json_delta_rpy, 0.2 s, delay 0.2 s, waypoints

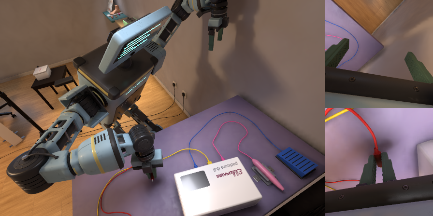R 477 -300 59, 10 -14 -98, 80 61 0, 12. L 477 328 339, 0 0 -100, 0 100 0, 110. Base. Camera 728 -449 681, -47 54 -69, 82 55 -13

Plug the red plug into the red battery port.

{"right": {"position": {"x": 51.6, "y": 82.1, "z": -0.6}, "rotation": {"roll": 0.0, "pitch": 0.0, "yaw": 3.3}, "grip": 0.00}, "left": {"position": {"x": 0.3, "y": 0.2, "z": -0.4}}, "base": {"forward": -0.2, "left": -0.1, "turn_left": 0.0}}
